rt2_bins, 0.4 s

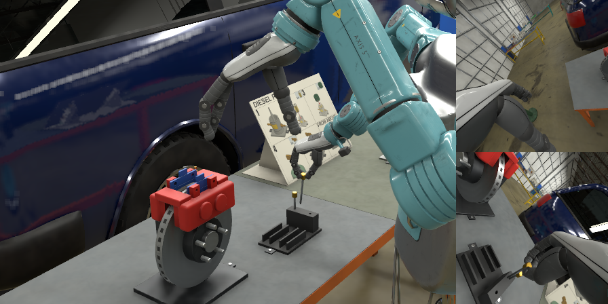R 320 -464 188, 11 -20 -97, 94 -28 17, 5, tips 15 37 124, 24 59 125, 6 57 125. L 420 342 608, 0 0 -100, -100 0 0, 96, tips 15 12 123, 21 -106 124, 4 -106 125. Base. Camera 377 1236 923, 8 -93 -36, -100 -7 -4

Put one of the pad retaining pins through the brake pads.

0 145 145 128 77 106 155 255 128 128 128 128 128 128 128 128 128 128 128 128 128 128 128 0 128 128 128 128 128 128 128 128 128 128 128 128
